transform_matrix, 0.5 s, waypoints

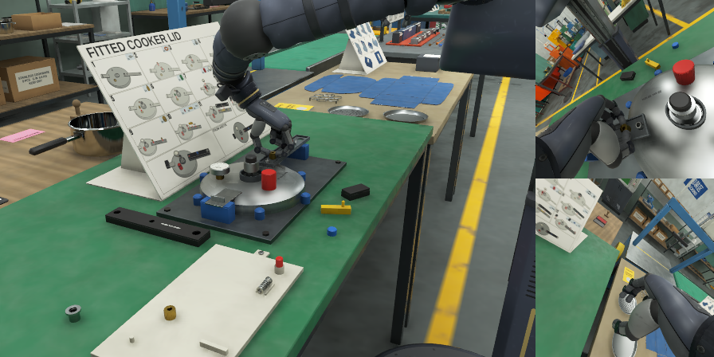R 419 -436 312, 0 0 -100, 100 0 0, 40, tips 15 19 124, 24 75 125, 6 74 125, -10 40 66, -21 39 60. L 464 133 55, 0 -1 -100, 93 37 0, 4, tips 19 -33 106, 19 -59 108, 6 -45 63, -10 -43 56, -22 -42 51. Camera -139 1005 457, 53 -75 -39, -82 -58 -1
right matrix: 0.001 1.000 0.004 0.419 1.000 -0.001 -0.001 -0.436 -0.001 0.004 -1.000 0.312; gripper: 0.040; thumb: 0.015 0.019 0.124; index: 0.024 0.075 0.125; middle: 0.006 0.074 0.125; ring: -0.010 0.040 0.066; little: -0.021 0.039 0.060
left matrix: -0.367 0.930 0.002 0.464 0.930 0.367 -0.011 0.133 -0.011 -0.002 -1.000 0.055; gripper: 0.004; thumb: 0.019 -0.033 0.106; index: 0.019 -0.059 0.108; middle: 0.006 -0.045 0.063; ring: -0.010 -0.043 0.056; little: -0.022 -0.042 0.051

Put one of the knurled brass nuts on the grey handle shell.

right matrix: 0.000 1.000 0.004 0.419 1.000 0.000 0.000 -0.436 0.000 0.004 -1.000 0.312; gripper: 0.041; ring: -0.010 0.040 0.065
left matrix: 0.609 0.793 0.001 0.462 0.793 -0.609 -0.001 0.134 0.000 0.001 -1.000 0.053; gripper: 0.000; thumb: 0.018 -0.039 0.103; index: 0.020 -0.051 0.104; ring: -0.010 -0.044 0.056
